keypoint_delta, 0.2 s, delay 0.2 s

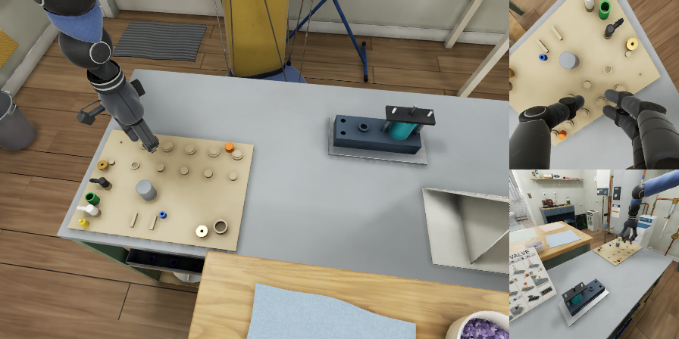R -277 581 409, 1 100 -1, -66 1 75, 32, tips 0 -28 177, 15 27 178, -15 27 178. Base. Camera 704, -2 88 48, 100 2 0

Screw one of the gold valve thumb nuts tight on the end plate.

R404513491501501508498500492t500500499i500500500m500500500 B500500500
